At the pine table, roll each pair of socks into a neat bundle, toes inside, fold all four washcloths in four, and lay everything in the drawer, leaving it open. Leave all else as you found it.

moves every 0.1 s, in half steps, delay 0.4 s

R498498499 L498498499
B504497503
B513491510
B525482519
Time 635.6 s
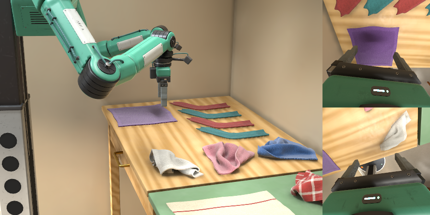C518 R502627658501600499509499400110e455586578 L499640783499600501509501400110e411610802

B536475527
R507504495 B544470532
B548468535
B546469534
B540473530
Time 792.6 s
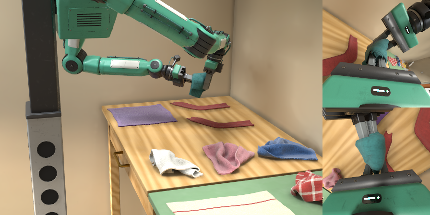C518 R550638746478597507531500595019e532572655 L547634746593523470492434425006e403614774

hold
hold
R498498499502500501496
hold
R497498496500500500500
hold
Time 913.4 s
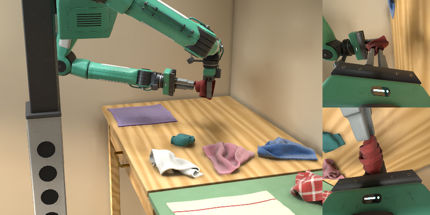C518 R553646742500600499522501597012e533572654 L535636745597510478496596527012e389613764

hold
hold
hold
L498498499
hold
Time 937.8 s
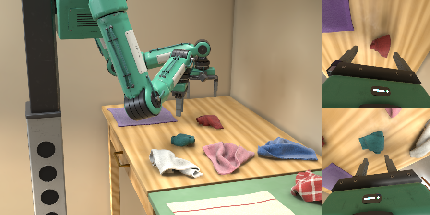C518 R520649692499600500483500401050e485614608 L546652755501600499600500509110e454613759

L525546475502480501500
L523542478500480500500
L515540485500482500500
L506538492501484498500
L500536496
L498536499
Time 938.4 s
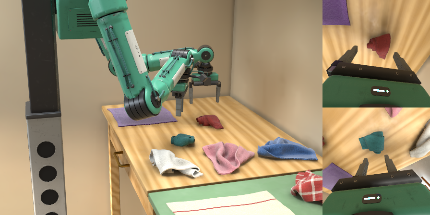C518 R520649692499600500483500401050e485614608 L550660751500600500598500521110e458613753

L499534502500500500500
L500534500
L498532499
L496530498
L498528499e506498506
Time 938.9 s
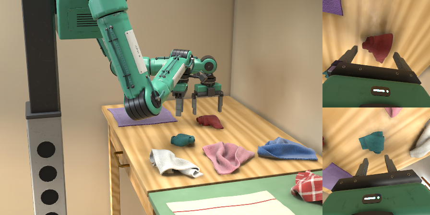C518 R520649692499600500483500401050e485614608 L552670749500600500595500530110e459613750

L498524499
L499514502
hold
hold
hold
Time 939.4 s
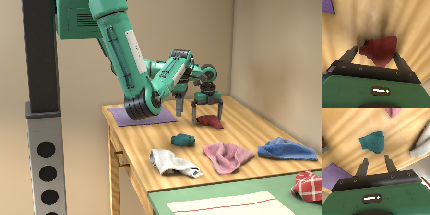C518 R520649692499600500483500401050e485614608 L552679749500600500595500530110e460612750

hold
L497498501500500500494
hold
L498498499
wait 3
L500498500500500500493
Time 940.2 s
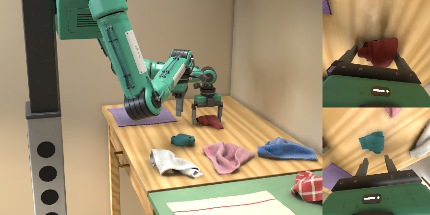C518 R520649692499600500483500401050e485614608 L552681749500600500595500530110e460612750

hold
hold
L498498499500500500494
hold
L498498499501500498494
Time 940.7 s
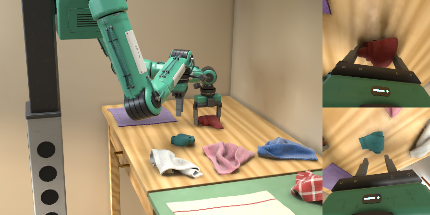C518 R520649692499600500483500401050e485614608 L552681749500600500595500530097e460612750

hold
hold
L499498502500500500494
hold
hold
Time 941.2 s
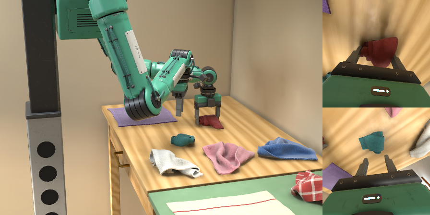C518 R520649692499600500483500401050e485614608 L552681749500600501595500530085e460612750

L498498499500500500493
hold
L498498499498500499494
hold
hold
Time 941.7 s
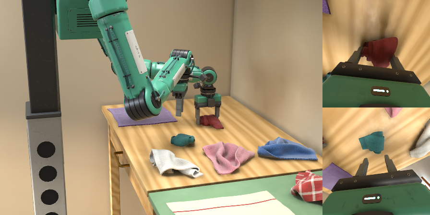C518 R520649692499600500483500401050e485614608 L552681749500600501595500530072e460612750

L500498500
hold
hold
hold
L497498501500500500494
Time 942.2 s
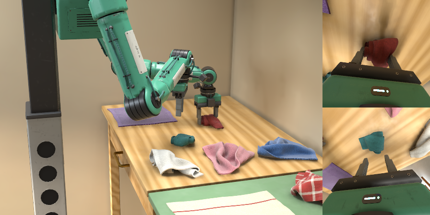C518 R520649692499600500483500401050e485614608 L553681749500600500595500530066e460612750

hold
hold
L498498499
hold
hold
hold
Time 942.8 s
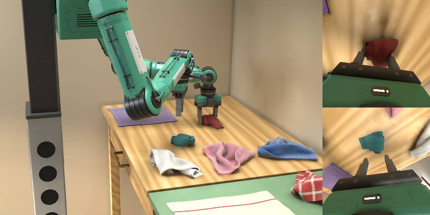C518 R520649692499600500483500401050e485614608 L553681749500600500595500530060e460612750

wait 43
L498498499500500500490
L498498499500500500490
hold
L497498501500500500504
L497490501503502499500
L497468505506510501500
L497446510510516503500
L496432516512516504500
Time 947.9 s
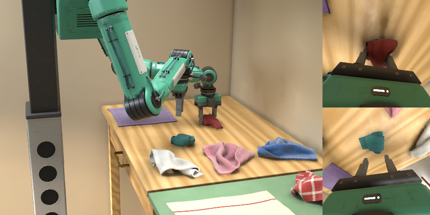C518 R520649692499600500483500401050e485614608 L553681749500600500595500530054e460612750

L494434520512518502500
L494450524513524500500
L494468528513528498500
L494476533513528498500
L492478536513528498500e491496543
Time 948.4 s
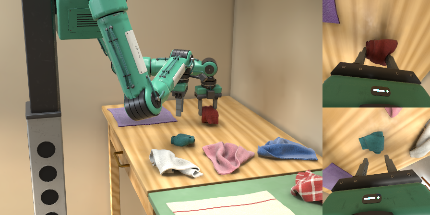C518 R520649692499600500483500401050e485614608 L552667752499600509598500517054e459612753

L493478539513528498500
L493480544513528498500
L492484545513528498500
L493486548513528498500
L493488548512530499500
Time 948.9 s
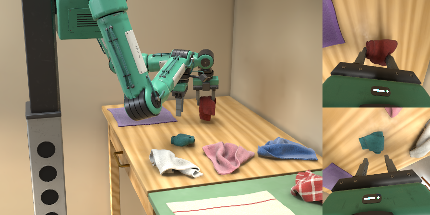C518 R520649692499600500483500401050e485614608 L551661761504598519600498494054e457612761

L493490546513530498500
L493492544513528498500
L491494543511528497500
L494494542512528495500
L494498542512526490500e469486549
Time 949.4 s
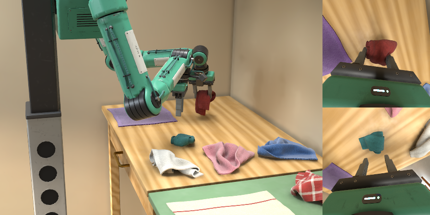C518 R520649692499600500483500401050e485614608 L549657775513595529593498464054e450610776

L493498539511526488500
L493500539509526487500
L494500537509528487500
L494500537509528487500
L494502537509526487500
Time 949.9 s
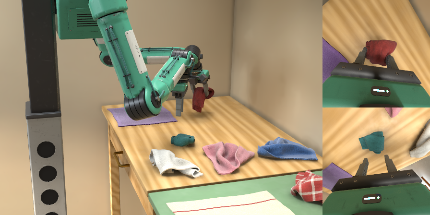C518 R520649692499600500483500401050e485614608 L548657786527590534581498441054e442607788

L493504539510526485500
L493506539510526485500
L494504537509526487500
L494506537511526488500
L495508538511528488500
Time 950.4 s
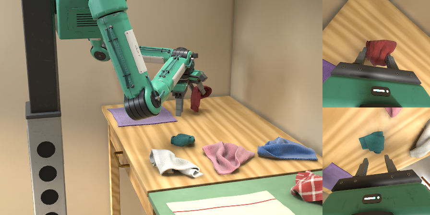C518 R520649692499600500483500401050e485614608 L546658797546583533563496422054e430603799

L495512536509528487500
L494512537510528485500
L501496494498500499500
hold
hold
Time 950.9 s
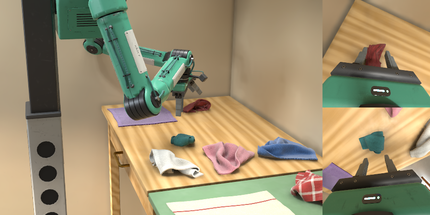C518 R520650692499600500483500401050e485614608 L546660804561575526543496410054e423598806

hold
hold
hold
hold
Le501506494
Le493524471
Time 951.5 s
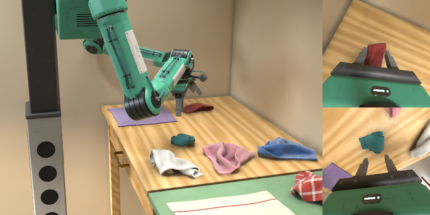C518 R520649692499600500483500401050e485614608 L546660805561575527544497410054e423598807

L498496499e488540446
L499496497e486546432
Le491546427
L498498499e496544423
Le498540418
L498498499501498498500e504536416
L498498499e509534414
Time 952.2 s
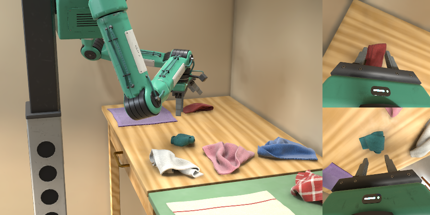C518 R520649692499600500483500401050e485614608 L546660805561575526543496410054e420607793

Le515530413
L498498499e514518440
hold
hold
hold
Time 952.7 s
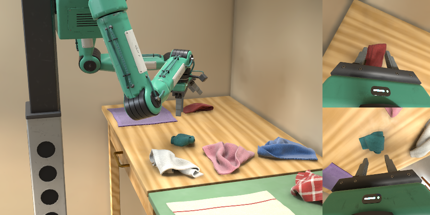C518 R520649692499600500483500401050e485614608 L546660805561575526544496410054e420615776

R496486464500488500500 L494492490502510508497
R496474427500476500500 L492488480503520515495
R495470411502472501500 L493486476504524518500
R495470416502472501500 L491488475503526520500
R496476435500478500500 L490492476501526519500
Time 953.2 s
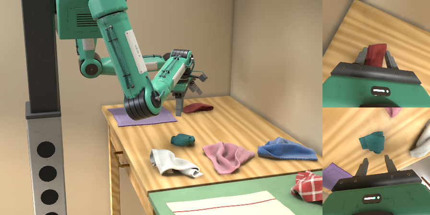C518 R520649692499600500484500401050e486613605 L546660805561575526543496410054e421617769

R496484457500484500500 L491492479501524519496
R498492478 L491494482501524519500
L491494484502526517500
L489494483502526517500
L488496484501524519495
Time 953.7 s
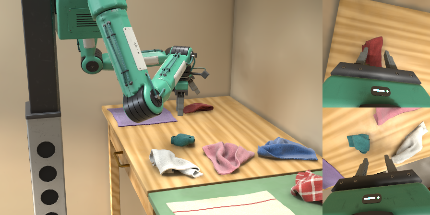C518 R519642671500600500507500400050e486607586 L543658799551584515522504402045e423614780

L489496487501524519500
L490496490504526518500
L489498492503526515500
L489500492501526514500
L487500495502528513500
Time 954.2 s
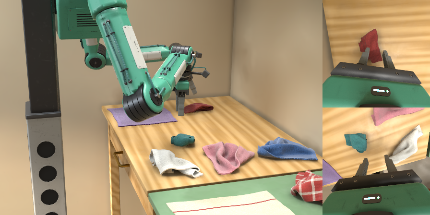C518 R519642670500600500509500400050e486607585 L541657795540591507500508400040e426611786

L487500495504530509497
L486502492504530509500
L488504493504528509500
L489504494504528509500
L488506496504530509500
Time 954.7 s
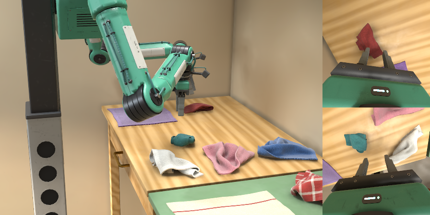C518 R519642670500600500509500400050e486607585 L538657793527596501471509405040e430606794

L487508495504530509500
L487508495504528509497
L487508495504528509500
L488510496504530509500
L488512496504530509500
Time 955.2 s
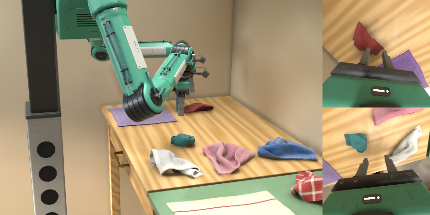C518 R519642670500600500509500400050e486607585 L535659792518598498446509417037e432603799

L488514493504528509500
L488514493504528509500
L488514496504530509500
L488516496504530509500
L488516496502526508497
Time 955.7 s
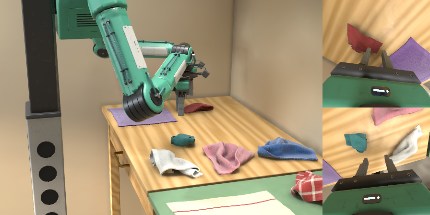C518 R519642670500600500509500400050e486607585 L533662791509600498424506435034e435600801

L492508498502516505500
hold
hold
L498498499500500500500
hold
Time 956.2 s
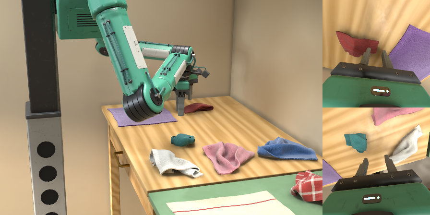C518 R519642670500600500509500400050e486607585 L530667790500600500410500456031e438599803

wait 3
L499496497
hold
L499498497
L499498497
hold
hold
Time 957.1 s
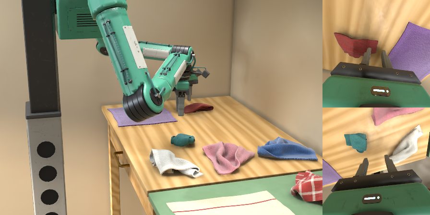C518 R519642670500600500509500400050e486607585 L530666790500600500410500457031e438599803

L495516502500502500497
L494534503500502500495
L494536503498502499500
L496530500
L496526500500502500500
L498520499
L498516499
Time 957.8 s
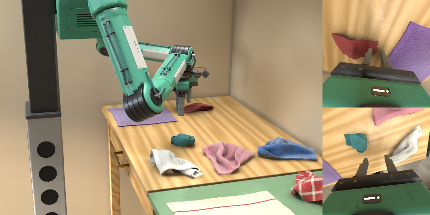C518 R519642670500600500509500400050e486607585 L529671790500600500409500458026e438600802

L499514497
L498512499
L500508500
hold
L498498499
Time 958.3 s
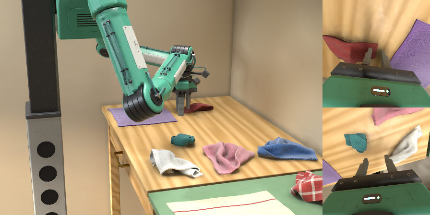C518 R519642670500600500509500400050e486607585 L529678790500600500409500459026e439601800

hold
hold
hold
L498500499
L498502499
L498502499
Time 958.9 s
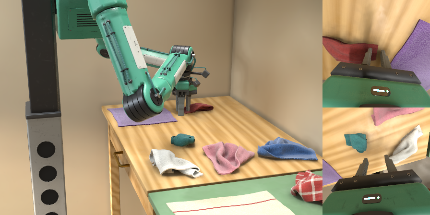C518 R519642670500600500509500400050e486607585 L529679790500600500409500459026e439601799

L498502499500500500495
L498504499
hold
L499504497
L498504499500500500496
hold
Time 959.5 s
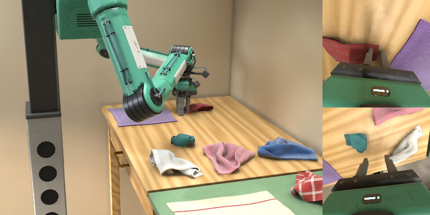C518 R519642670500600500509500400050e486607585 L529680791500600500409500459021e439601799

L496502498500500500495
hold
L496502498499500502496
hold
L496502498500500500497
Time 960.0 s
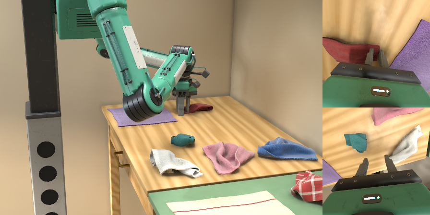C518 R519642670500600500509500400050e486607585 L529680791501600500409501459013e439601799

hold
L495502497499500502497
hold
L496504498
L496502498500500500504
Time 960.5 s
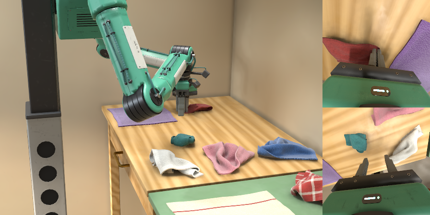C518 R519642670500600500509500400050e486607585 L529680791501600500409501459002e439601799

L496502498
hold
hold
hold
hold
L501478498
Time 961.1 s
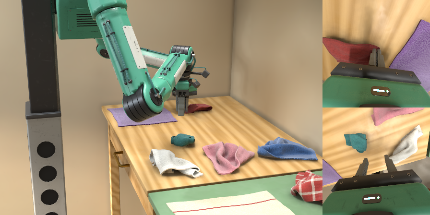C518 R519642670500600500509500400050e486607585 L529680791500600500409500459002e439601799

L506454501
L511442501
L512442499
L514442496
L515444497
L517446498501498498500
L520448497502496496500
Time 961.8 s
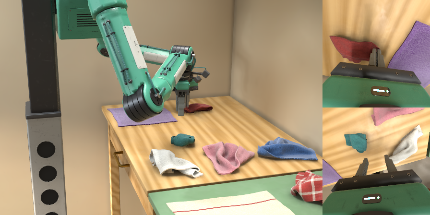C518 R519642670500600500509500400050e486607585 L531671791500600500409500459002e440599802

L526450493500496496500
L532450492500496496500
L534450491501494494500
L535452489501494494500
L537452486501496494500
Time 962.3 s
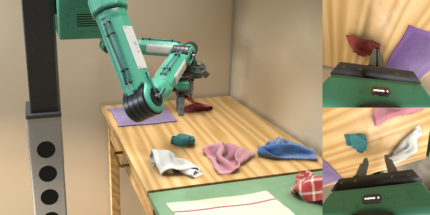C518 R519642670500600500509500400050e486607585 L536659790501600500409502458002e443597804

L535452485502496492500
L532454483504496493500
L528452481501494494500
L522452480501494494500
L516450479501496494500
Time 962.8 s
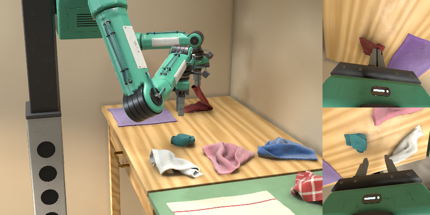C518 R519642670500600500509500400050e486607585 L546644787507600501412507453002e451595803

L509450478499496493500
L505450478500496491500
L505448478498496490500
L504448475498496490500
L505448473498494490500
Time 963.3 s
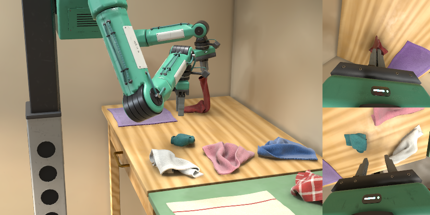C518 R519642670500600500509500400050e486607585 L553632782513599503414513450002e456593802

L505448473498494490500
L505448473498496490500
L506450472498496490500e516502486
L506448472498496490500e519502485
L505448473498496490500
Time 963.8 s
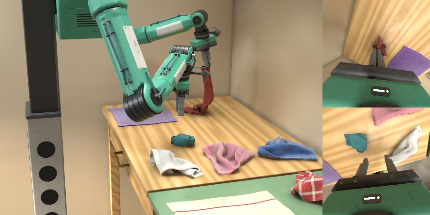C518 R519642670500600500509500400050e486607585 L555618776522597503418520446002e458593801

L506446472498496490500
L504450471499496493500
L500468482500498496500
L499488493
hold
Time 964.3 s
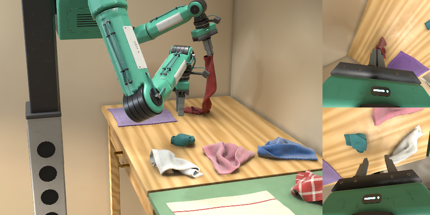C518 R519642670500600500509500400050e486607585 L557605769531595503423527442002e463593798

hold
hold
hold
hold
hold
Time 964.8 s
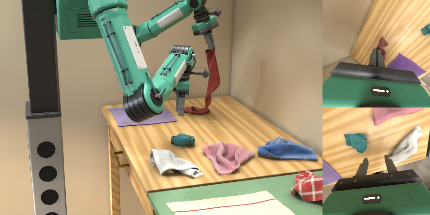C518 R519642670500600500509500400050e486607585 L558599766533594503424529441002e465592797

hold
hold
hold
hold
hold
